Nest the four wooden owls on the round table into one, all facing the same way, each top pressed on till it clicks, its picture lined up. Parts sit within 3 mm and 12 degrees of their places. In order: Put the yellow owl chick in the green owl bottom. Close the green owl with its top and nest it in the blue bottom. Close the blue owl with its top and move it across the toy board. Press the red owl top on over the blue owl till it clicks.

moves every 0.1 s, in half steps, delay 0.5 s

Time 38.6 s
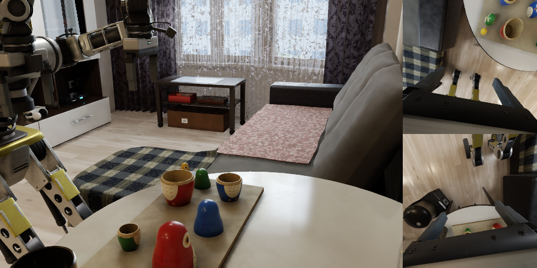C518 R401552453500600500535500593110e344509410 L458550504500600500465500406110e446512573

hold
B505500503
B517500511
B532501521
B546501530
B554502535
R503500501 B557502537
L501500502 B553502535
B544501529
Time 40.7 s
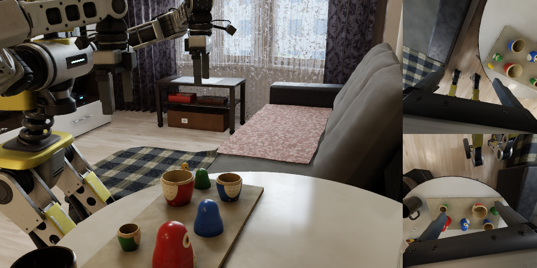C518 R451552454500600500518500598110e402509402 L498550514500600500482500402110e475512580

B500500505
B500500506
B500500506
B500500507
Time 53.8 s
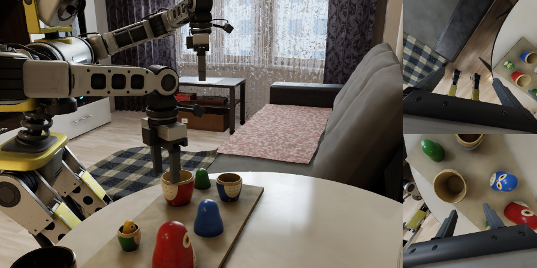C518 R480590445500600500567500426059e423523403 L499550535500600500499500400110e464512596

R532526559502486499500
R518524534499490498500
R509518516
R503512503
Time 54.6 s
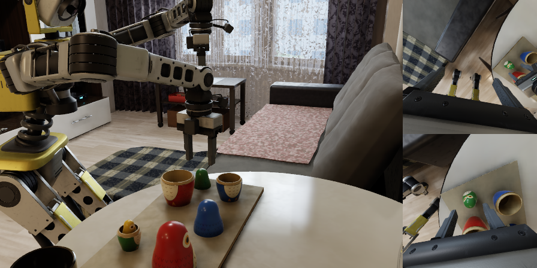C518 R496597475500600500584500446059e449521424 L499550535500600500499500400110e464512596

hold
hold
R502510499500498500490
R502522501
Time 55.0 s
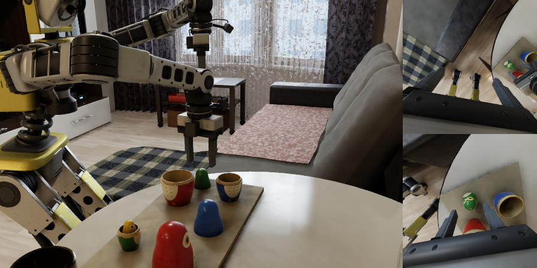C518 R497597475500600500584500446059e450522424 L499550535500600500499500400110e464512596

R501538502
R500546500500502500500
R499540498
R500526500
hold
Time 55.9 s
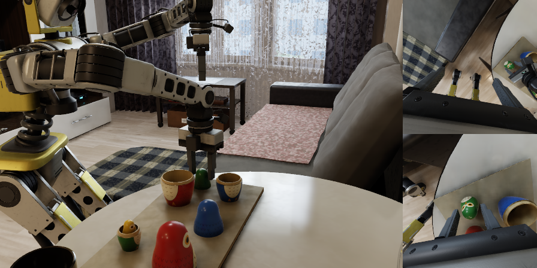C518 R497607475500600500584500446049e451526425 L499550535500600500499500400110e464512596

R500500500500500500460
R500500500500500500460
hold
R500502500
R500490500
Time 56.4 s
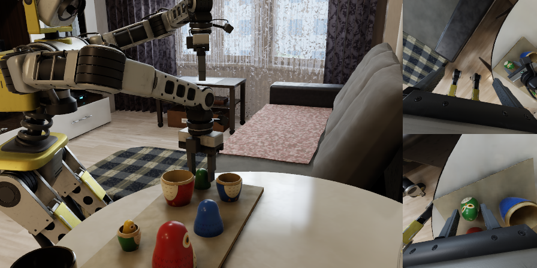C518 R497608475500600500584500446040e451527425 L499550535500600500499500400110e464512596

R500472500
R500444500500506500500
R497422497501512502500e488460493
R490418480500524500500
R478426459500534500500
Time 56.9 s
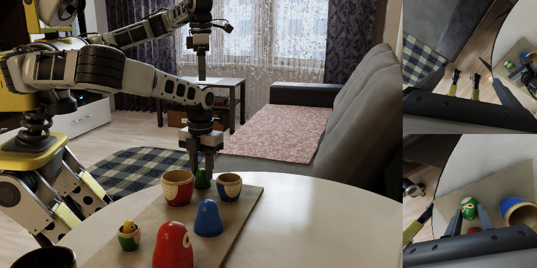C518 R497608475500600500584500446034e451527425 L499550535500600500499500400110e464512596

R463446432500546500500
R454462413501554502500
R446480401501560502500
R445490397501562502500
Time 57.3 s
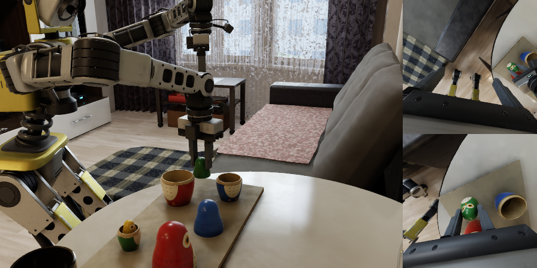C518 R497595474500600500580500441034e448519423 L499550535500600500499500400110e464512596

R445498397498562501500
R446504399498560501500
R446510399498560501500
R445512397501562502500
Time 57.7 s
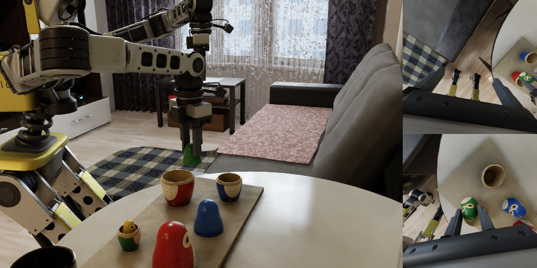C518 R488584459500600500555500416034e432518409 L499550535500600500499500400110e464512596

R446516401501560502500
R449518404498558501500
R456518419498550501500
R464516435500540500500
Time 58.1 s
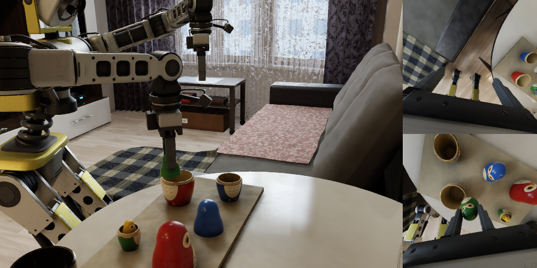C518 R478584440500600500517500402034e417523401 L499550535500600500499500400110e464512596

R478514459500528500500
R489510478498518501500
R497506490
R499504496
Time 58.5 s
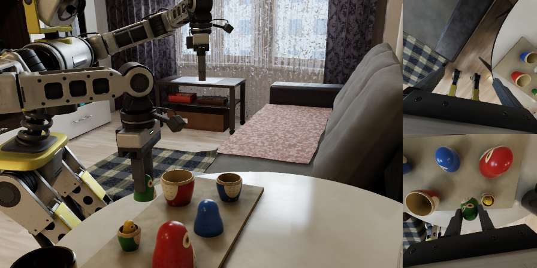C518 R465587416500600500468500405034e394534396 L499550535500600500499500400110e464512596

R499502498500500500500
hold
R500500500
hold
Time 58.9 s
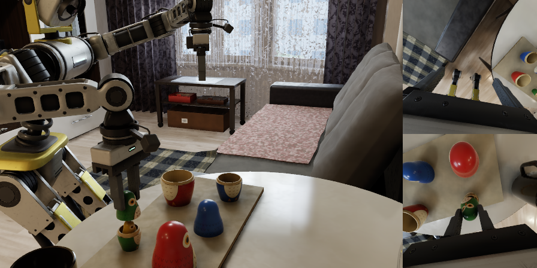C518 R461590409500600500451500413034e390536396 L499550535500600500499500400110e464512596

hold
R498512501
R499524502
R499534502
R501536502
R500530500
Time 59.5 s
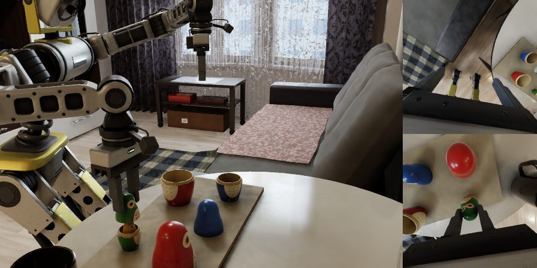C518 R461590408500600500451500413034e390536396 L499550535500600500499500400110e464512596

R500522500
R500520500
R500522500
R500528500
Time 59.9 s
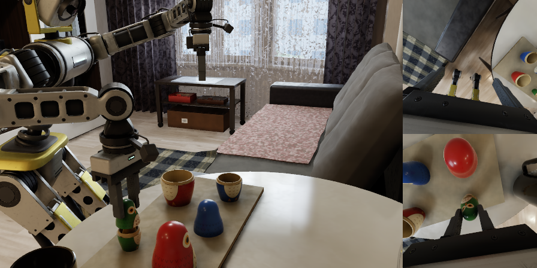C518 R461596408500600500451500413034e390536396 L499550535500600500499500400110e464512596

R500534500
R498536499
hold
hold
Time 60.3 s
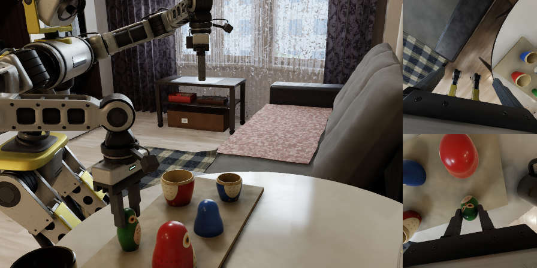C518 R461599408500600499451500413034e390536396 L499550535500600500499500400110e464512596

R498520499
R498502501
R503468503
R513430509
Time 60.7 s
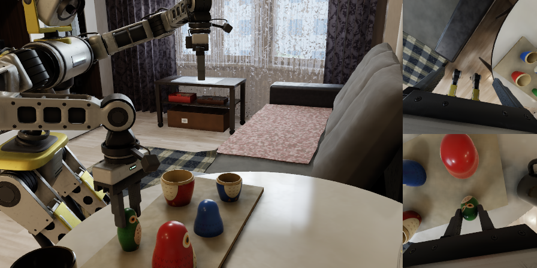C518 R461599409500600499451499413034e391536396 L498550535500600500499500400110e464512596

R538412522500502500500
R563422536500506500500
R582442547500510500500e593452512
R595458554500516500500e602442520
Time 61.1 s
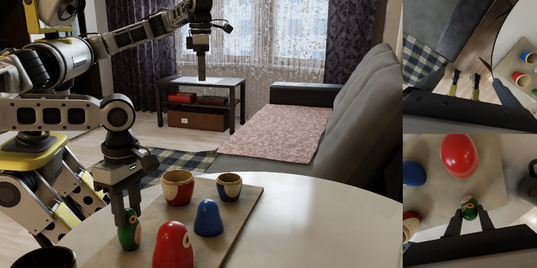C518 R461598409500600500451500413034e390536396 L499550535500600500499500400110e464512596

R600472558500524500500
R601484560500530500500
R603494560499534498500
R603498560499538498500
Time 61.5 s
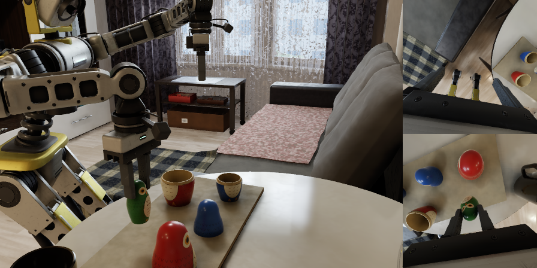C518 R471582414500600500448500414034e403530397 L499550535500600500499500400110e464512596

R603504561499540498500
R603508560500540500500
R603512560501538498500
R598514557499532498500
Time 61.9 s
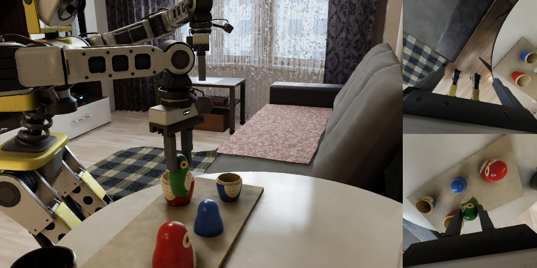C518 R492576426499600500433499425034e426520405 L499550535500600500499500400110e464512596

R582516547499526498500
R567516537499520498500
R544514523499514498500
R525510514500508500500
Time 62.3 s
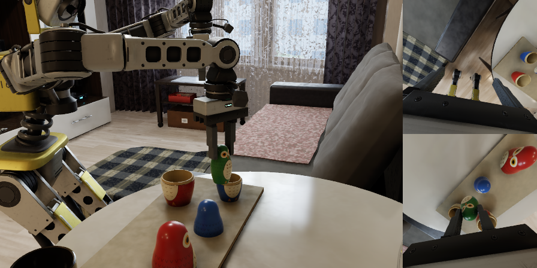C518 R514577439499600500415499448034e447519422 L499550535500600500499500400110e464512596

R512506505
hold
hold
hold
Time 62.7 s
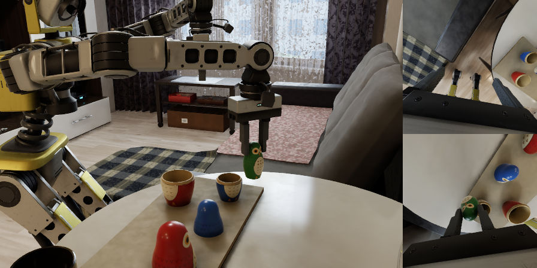C518 R530580449500600500407500464034e459523439 L499550535500600500499500400110e464512596

R500500500
hold
hold
R492492502500504500500
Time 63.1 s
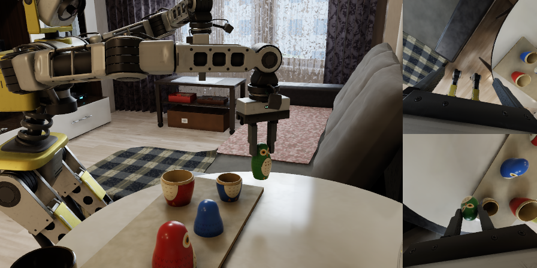C518 R532582450500600500406500466034e461524442 L499550535500600500499500400110e464512596

R481484506500510500500
R458484512500518500500e471468452
R437492520500526500500
R430502525500530500500
R436508523501530502500
R454512515501522502500
R476512509500514500500
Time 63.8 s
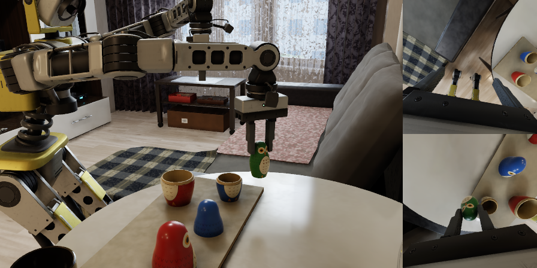C518 R531580451500600500405500469034e459522439 L499550535500600500499500400110e464512596

R490508503
R496504501501502502500
hold
R500502500500500500500
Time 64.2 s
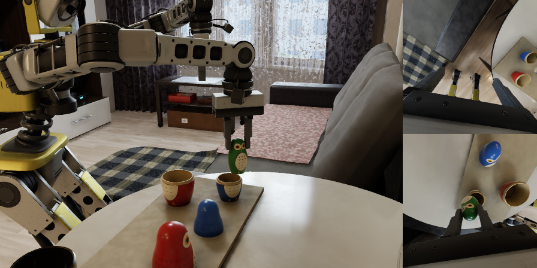C518 R516580456500600500400500491034e450516426 L499550535500600500499500400110e464512596

hold
hold
R500500500
hold
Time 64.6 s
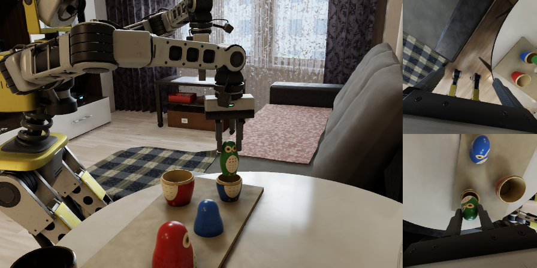C518 R514582457500600500400500496034e450517426 L499550535500600500499500400110e464512596

hold
R501512502
R501528502
R500546500
R500554500
R498554501
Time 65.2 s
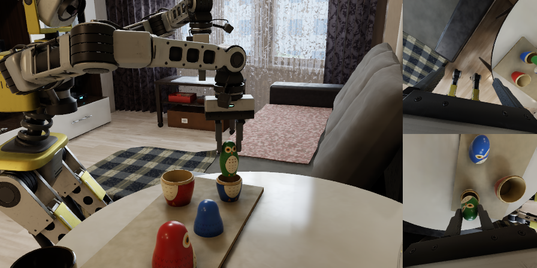C518 R514582457500600500400500496034e450517426 L499550535500600500499500400110e464512596

R501542502
R501526502
R500512500
R500504500
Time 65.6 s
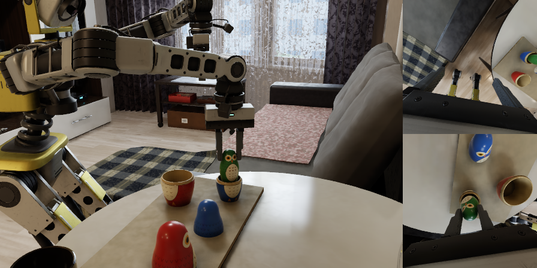C518 R514591457500600500400500496034e451520426 L499550535500600500499500400110e464512596

hold
hold
R500500500500500500539
hold
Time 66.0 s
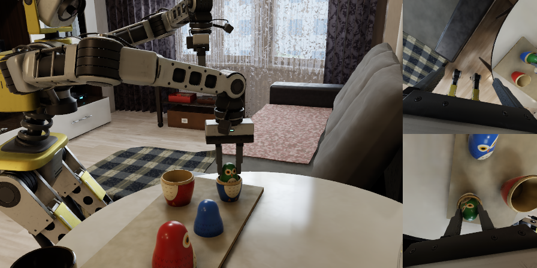C518 R514597457500600500400500496034e451523426 L499550535500600500499500400110e464512596

hold
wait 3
R500498500
R500488500
R499474496
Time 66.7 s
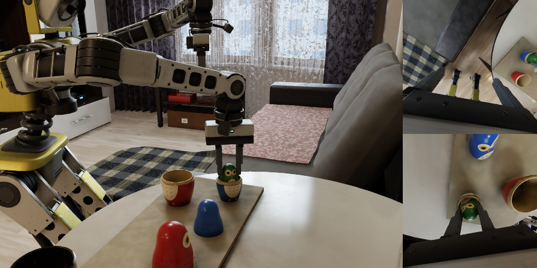C518 R514597457500600500400500496052e451523426 L499550535500600500499500400110e464512596

R492464479
R484462459500502500500
R472472431500504500500
R464486411500504500500
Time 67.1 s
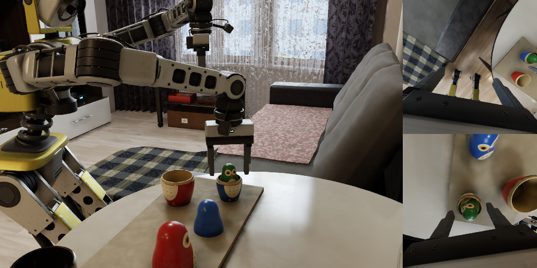C518 R514597457500600500400500496073e451523426 L499550535500600500499500400110e464512596

R461500401500506500500
R462510405500506500500e447504455
R468514418501506502500
R475514436501506502500
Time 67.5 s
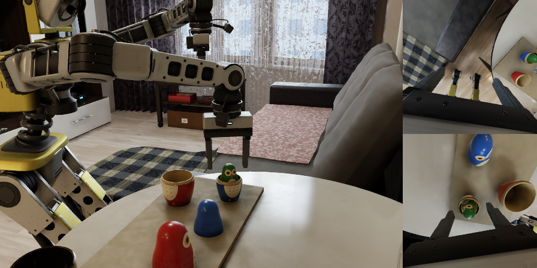C518 R511589451500600500400500497073e446520420 L499550535500600500499500400110e464512596

R484514459
R492512479
R497508490
hold
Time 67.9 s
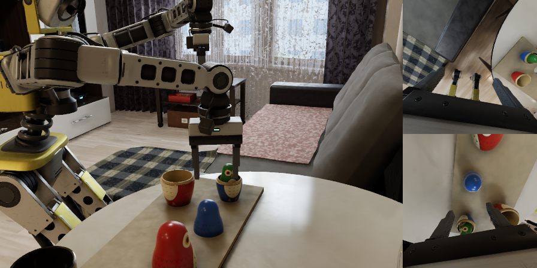C518 R504589433500600500400500500073e436521411 L499550535500600500499500400110e464512596

R499502498
hold
hold
hold
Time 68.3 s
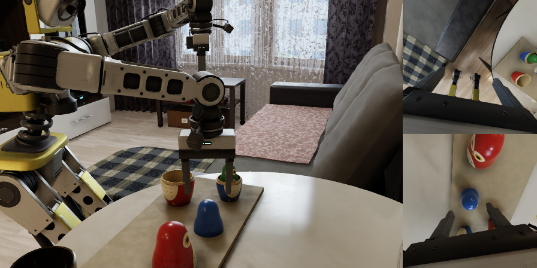C518 R500592423500600501400500503073e432523408 L499550535500600500499500400110e464512596

hold
R501512502500502500490
R499528502
R499546502
R501554502
R500546500
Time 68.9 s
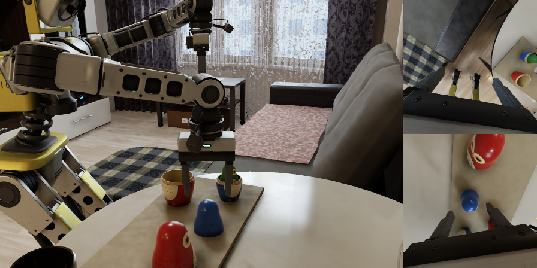C518 R500593423500600500400500503073e431523408 L499550535500600500499500400110e464512596

R500530500
R500514500
hold
hold
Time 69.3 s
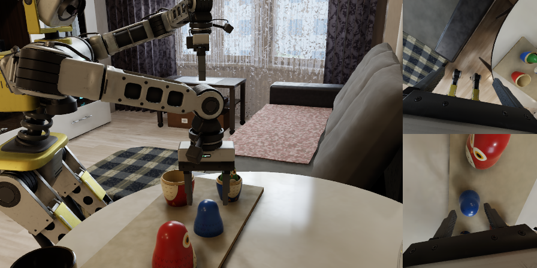C518 R500601423500600500400500504063e433526408 L499550535500600500499500400110e464512596

R500500500499500498460
R500500500499500498460
R500500500500500500460
R500500500500500500490
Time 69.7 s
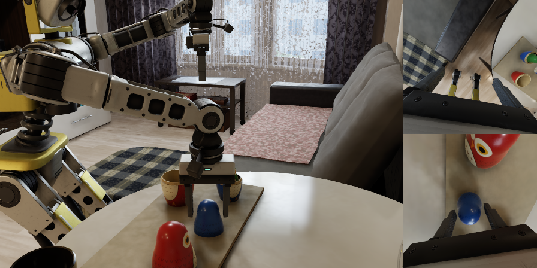C518 R500605423500600500400500504063e434527409 L499550535500600500499500400110e464512596

R500498500500500500490
R500488500500500500490
R500474500500498500500
R501460502500484500500
R501452504500468500500
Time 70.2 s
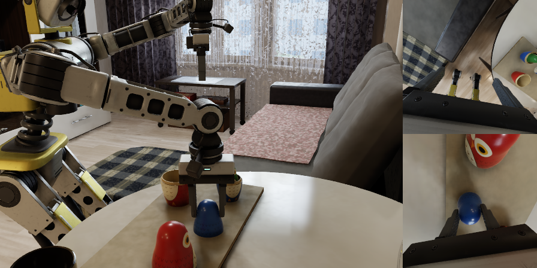C518 R500605423500600500400500504048e433527408 L499550535500600500499500400110e464512596

R505450509500442500500
R506452515498420501500e504480505
R509454522498406501500e509482508
R510458526501400502500e509484510
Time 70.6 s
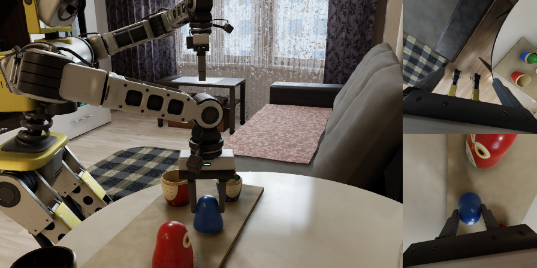C518 R500602423500600500400500502048e433527408 L499550535500600500499500400110e464512596

R511462530501398502500
R514466533500398500500
R515468537500398500500
R516474539500398500500
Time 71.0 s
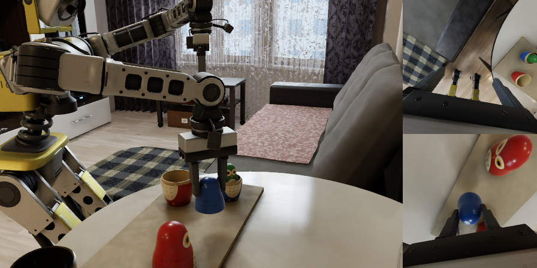C518 R501590426500600499415500448048e433522409 L499550535500600500499500400110e464512596

R517478543500398500500
R517480543500398500500e525490522
R519482544500398500500e526490524
R519486544500398500500e526490526
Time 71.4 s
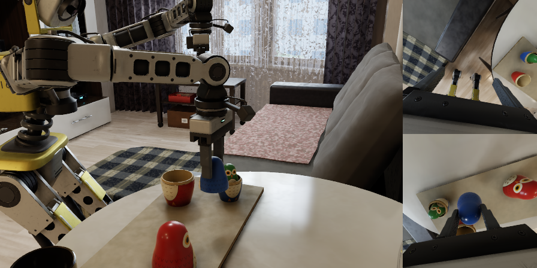C518 R504583432500600500464500407048e435521410 L499550535500600500499500400110e464512596

R518490547500398500500
R518494547500398500500
R518500547500400500500
R519506542500408500500
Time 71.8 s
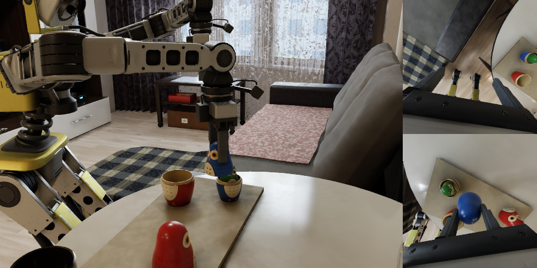C518 R507578441500600499537499407048e440519414 L499550535500600500499500400110e464512596

R513512530500430500500
R507514517500454500500
R502510508500478500500
R501506504
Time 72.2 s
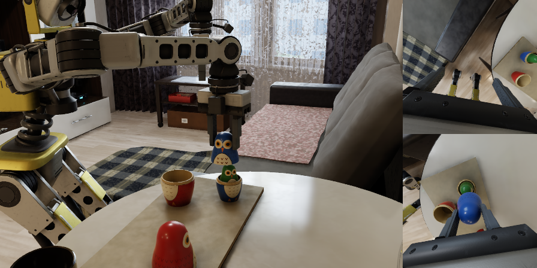C518 R512577453500600499594499466048e447519421 L499550535500600500499500400110e464512596

hold
R500500500500500500500
hold
R500500500
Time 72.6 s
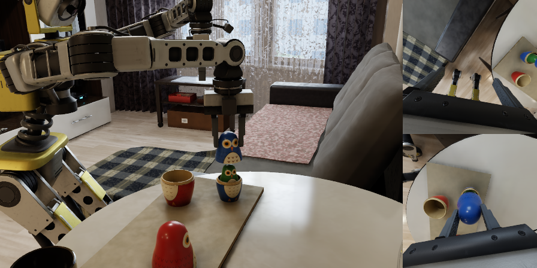C518 R514579457500600500600500502048e449520424 L499550535500600500499500400110e464512596

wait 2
R501516498
R501532498
R501550498
R500556500
R500546500
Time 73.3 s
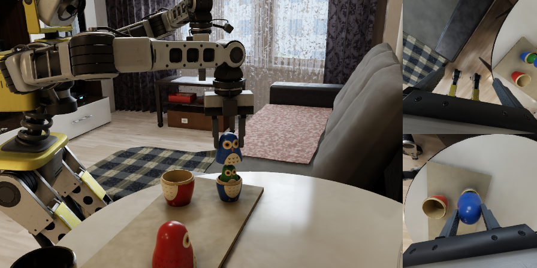C518 R514580457500600500600500503048e450520424 L499550535500600500499500400110e464512596

R500532500
R500524500
R500522500
R500524500
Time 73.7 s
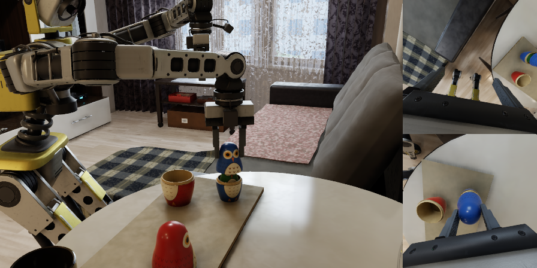C518 R514589457500600500600500503048e450524424 L499550535500600500499500400110e464512596

R500530500e503504503
R500532500
hold
hold
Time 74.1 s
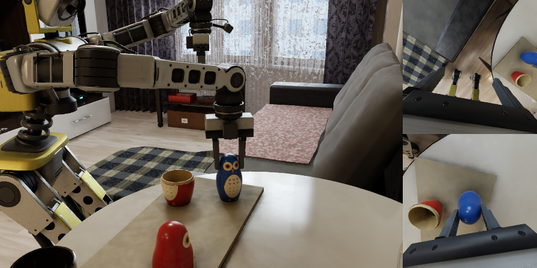C518 R514593457500600500600500503048e451526424 L499550535500600500499500400110e464512596

R499532498
R499530498
R499520498
R499502498
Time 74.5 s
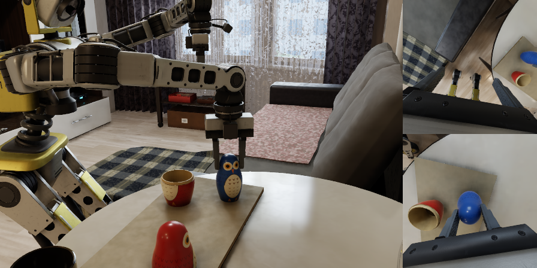C518 R514593457500600499600500503048e451526425 L498550535500600500499500400110e464512596

R499468498
R499430498
R492406502502508499500
R479410500500520500500
R453428495500540500500
R423448493501558502500
R404474491501570502500
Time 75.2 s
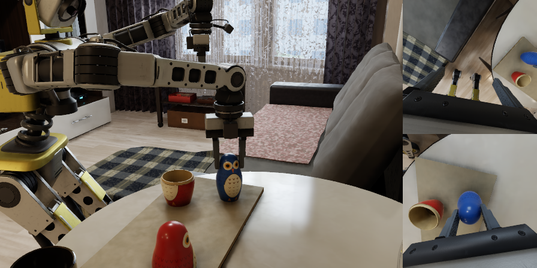C518 R514589457500600500600500503048e450523424 L499550535500600500499500400110e464513596

R398492492501576502500e432494445
R408508493501574502500e439498455
R427514494500566500500
R455516496501548502500
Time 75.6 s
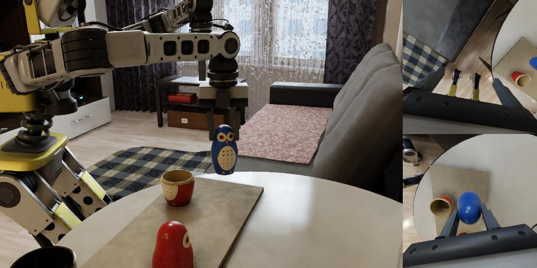C518 R507572456501600500598499482048e443516418 L499550535500600500499500400110e464512596

R477512498501530502500
R489508499500514500500
R496504499500506500500
hold
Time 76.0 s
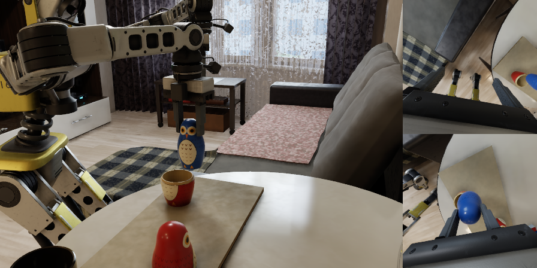C518 R489570455501600500579500439048e432516410 L499550535500600500499500400110e464512596

R498500501
hold
R500500500
hold
